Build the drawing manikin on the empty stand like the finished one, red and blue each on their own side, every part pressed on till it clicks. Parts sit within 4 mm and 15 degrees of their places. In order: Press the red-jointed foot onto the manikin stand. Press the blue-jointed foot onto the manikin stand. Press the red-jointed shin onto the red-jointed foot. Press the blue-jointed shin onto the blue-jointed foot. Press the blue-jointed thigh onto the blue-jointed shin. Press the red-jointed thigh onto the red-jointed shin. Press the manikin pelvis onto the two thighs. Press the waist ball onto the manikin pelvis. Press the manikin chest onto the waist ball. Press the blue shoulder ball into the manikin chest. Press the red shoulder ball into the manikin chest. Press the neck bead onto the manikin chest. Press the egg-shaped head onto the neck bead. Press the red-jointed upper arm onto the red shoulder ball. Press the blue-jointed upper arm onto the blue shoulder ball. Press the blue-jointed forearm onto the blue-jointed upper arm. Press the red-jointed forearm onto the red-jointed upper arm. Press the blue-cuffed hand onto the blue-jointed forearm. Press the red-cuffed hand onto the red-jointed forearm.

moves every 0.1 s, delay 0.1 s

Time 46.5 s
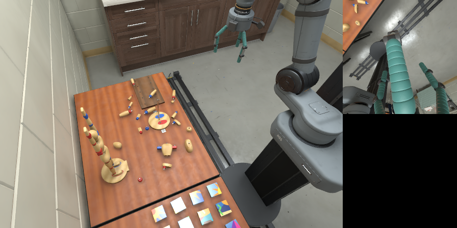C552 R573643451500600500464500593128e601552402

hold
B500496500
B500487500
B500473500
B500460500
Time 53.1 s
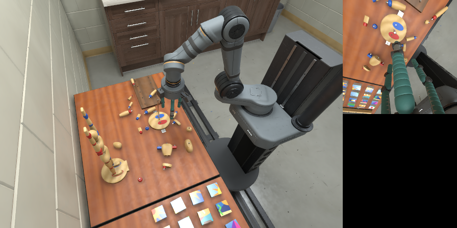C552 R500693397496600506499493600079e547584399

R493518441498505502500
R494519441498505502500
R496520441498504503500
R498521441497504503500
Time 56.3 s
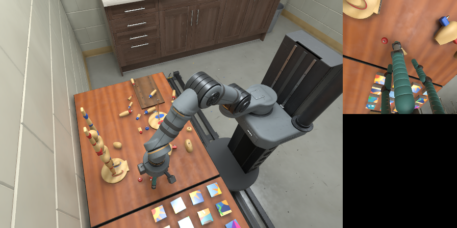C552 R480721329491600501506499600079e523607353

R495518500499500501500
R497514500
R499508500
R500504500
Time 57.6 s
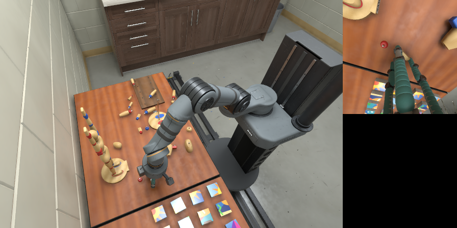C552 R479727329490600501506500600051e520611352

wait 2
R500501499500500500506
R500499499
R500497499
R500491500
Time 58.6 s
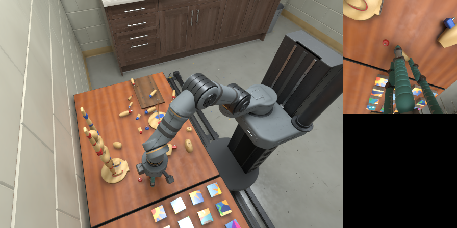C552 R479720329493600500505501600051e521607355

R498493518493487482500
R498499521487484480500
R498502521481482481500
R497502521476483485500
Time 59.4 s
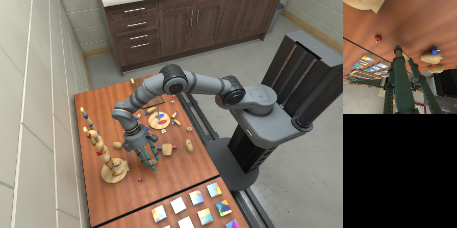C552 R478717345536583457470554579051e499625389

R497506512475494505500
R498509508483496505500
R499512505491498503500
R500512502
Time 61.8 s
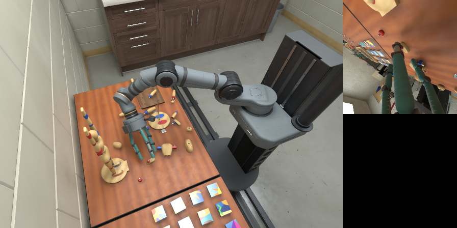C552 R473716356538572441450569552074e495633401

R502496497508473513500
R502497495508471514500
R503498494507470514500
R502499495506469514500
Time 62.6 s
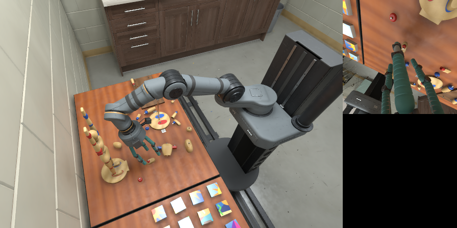C552 R474714352532594493406532492074e503625377

R501498496505469512500
R501498495505469512500
R500497495504469511500e520485488
R500497495504468511500e521486491
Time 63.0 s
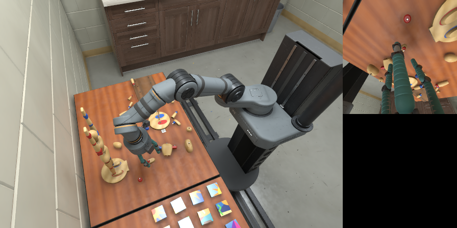C552 R474713350515598511415518450074e511617370

R499498496504469510500e521486493
R500498495504470510500e520487494
R500502495504474508500
R499508498503480506500
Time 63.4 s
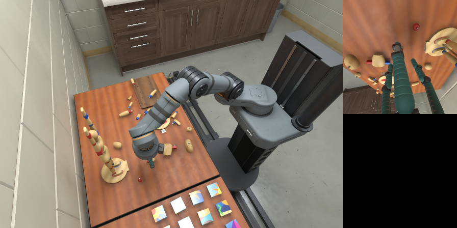C552 R474712348494598518443512419074e519612367

R498512501502488504500
R498512502501495502500
R499508501
R499504501
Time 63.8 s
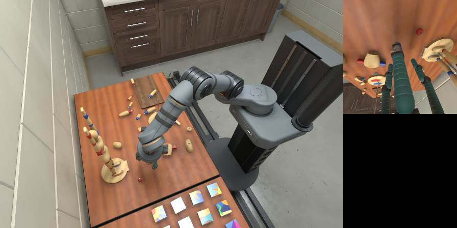C552 R473717348488597519452511413074e520613366

R500501500499500500500
R500500500
hold
hold
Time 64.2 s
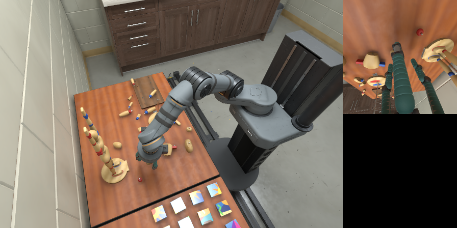C552 R473717349488597519452510413074e520613367

R499504500501500499467
R498508501
R498513502
R498515503
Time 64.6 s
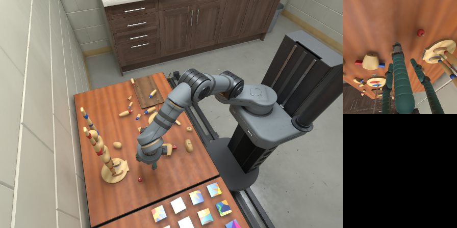C552 R473720349489597519452512413063e519615366

R498514503
R498510502
R499505500
R500501500
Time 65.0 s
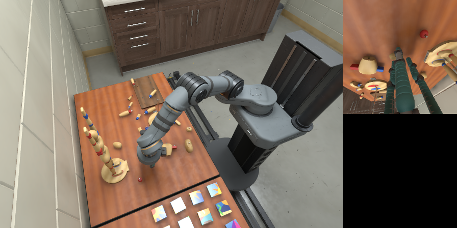C552 R472725350489597519452512413041e517618366

hold
hold
R500500500500500500460
hold
hold
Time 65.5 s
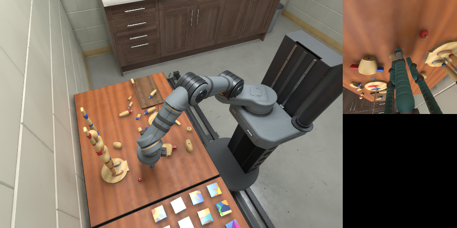C552 R472725350488597519452512413036e517618366

hold
hold
hold
hold
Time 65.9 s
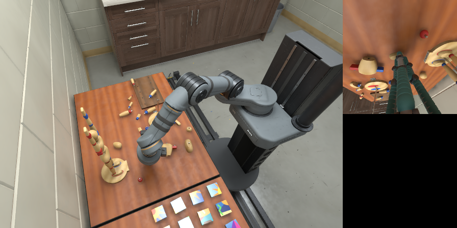C552 R472725350488597519452512413014e517618366

hold
hold
R500497500
R500494500
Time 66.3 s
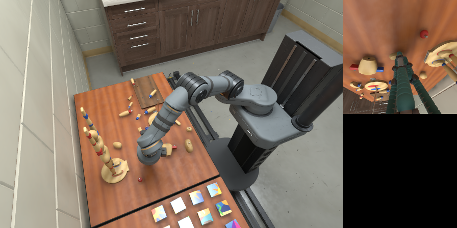C552 R472725350488597519452512413013e517617366

R501487501
R501482502500501500500
R502479510
R504479520501502500500
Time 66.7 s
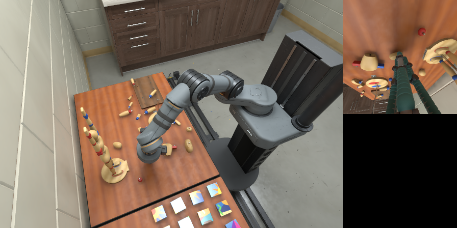C552 R472718350488597519452511413013e519613368

R508483535500503500500
R512489547500504500500
R514494555500505499500
R514495557501506499500
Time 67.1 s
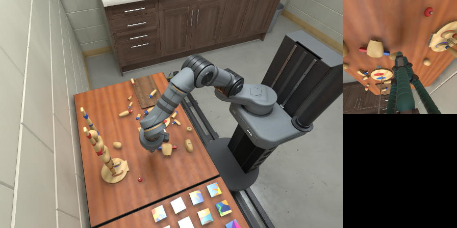C552 R477712367488597520448511416013e524604382

R515496557501506499500
R515496557501506500500
R514497556500505500500
R512500552500504499500
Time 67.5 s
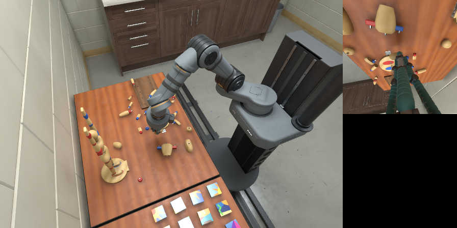C552 R483710391490597521441511420013e529597398

R508507540500504499500e504500526
R504512528
R501513515
R499510506
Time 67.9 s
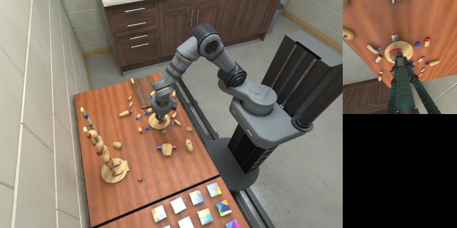C552 R487714407492598521437511423013e529598406

R499506501
hold
R500500500
hold
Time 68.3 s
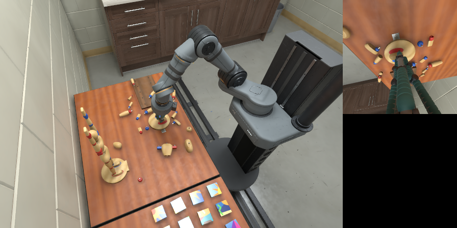C552 R486716408492597521437511423013e528599406

hold
R500503500499501501500
R500506500497501501500
R500506500
R500505500
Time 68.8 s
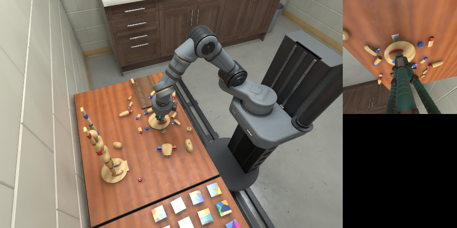C552 R486718408491598518437509423013e528600407

R500504499
R500503500
R500502500
hold
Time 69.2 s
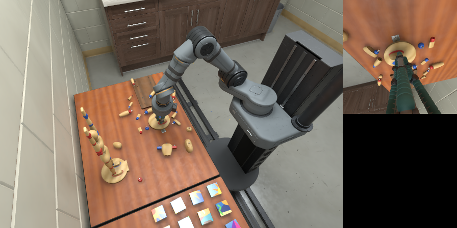C552 R486719408491598518437509423013e527601407

hold
hold
R500502500
R500504500
R500505500
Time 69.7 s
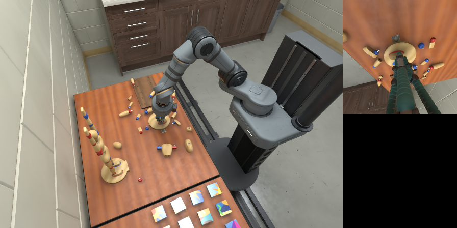C552 R486720408491598518437509423013e527601407

R500504500
R500505500
R500506500
R500508500
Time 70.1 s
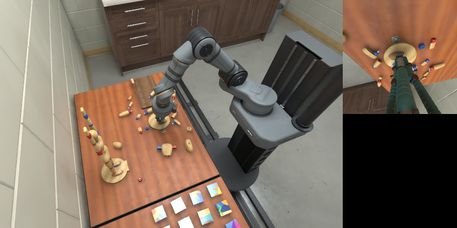C552 R486720408491598519437509423013e526601406

R500510500
R500511501
R501512501
R501512501500500498500
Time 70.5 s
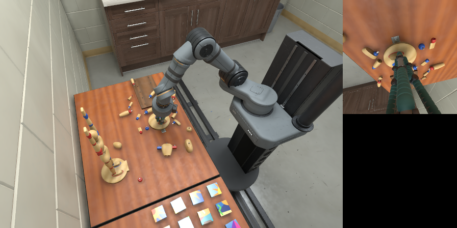C552 R486721408490598519436508423013e526602406

hold
hold
R501508500
R501503500500500500500
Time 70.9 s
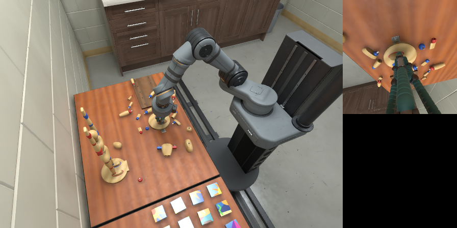C552 R486721408491598519436509423013e526602406

R501500500
R501498500
hold
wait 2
R501498500500500500525
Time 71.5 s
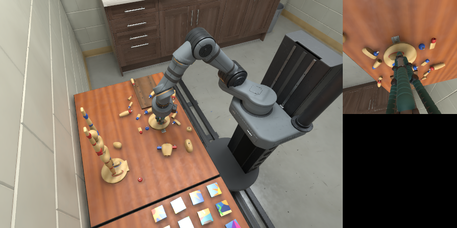C552 R486721408491598518436509423013e526601406

hold
hold
hold
R499500500
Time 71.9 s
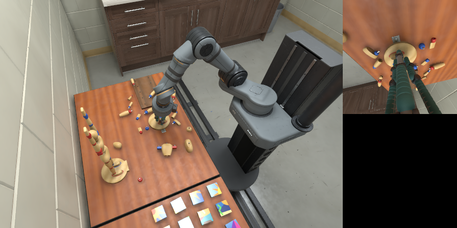C552 R486720408491598518436509423033e527601406

hold
hold
hold
R500499500
R501496499
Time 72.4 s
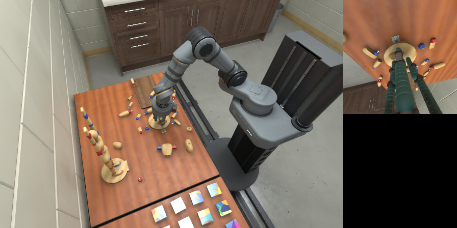C552 R486720408491598518436509423038e527601406

R501492498
R501486497
R502483497500501500500
R504483497499503500500
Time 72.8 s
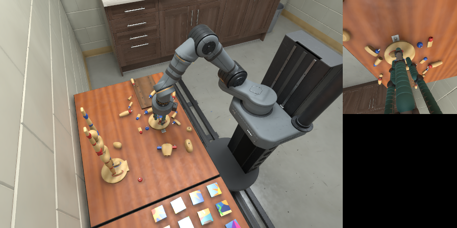C552 R487714407491598518436508424038e530598407

R508487498498509501500
R512492499496517501500
R516496500495524501500
R518500500494529501500
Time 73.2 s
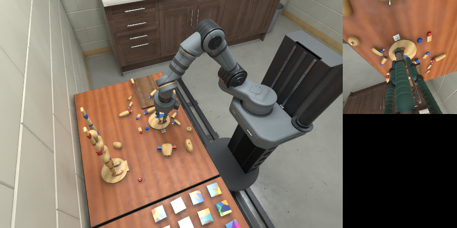C552 R492710406493599515420504440038e534594409

R519502501494532501500
R519502501494533501500
R518501501494533501500
R518501501495533501500
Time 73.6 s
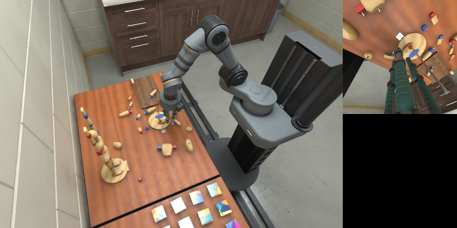C552 R500711406496600509401498485038e538592412

R518501501495533500500e510498510
R518501501495533500500
R518501501495533500500
R517502501496532499500
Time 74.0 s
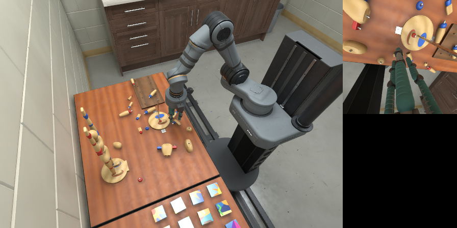C552 R508711407498600503406497534038e543591416

R513506501497527499500
R510511501498520499500
R507513501498513499500
R503512500
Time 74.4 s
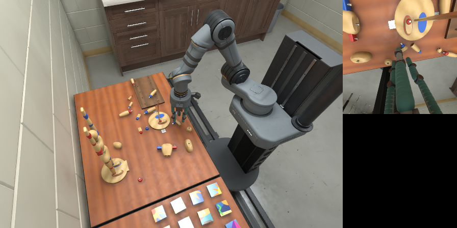C552 R512715407500600500422500562038e542592417

R501508500500501500500
R500504500
hold
hold
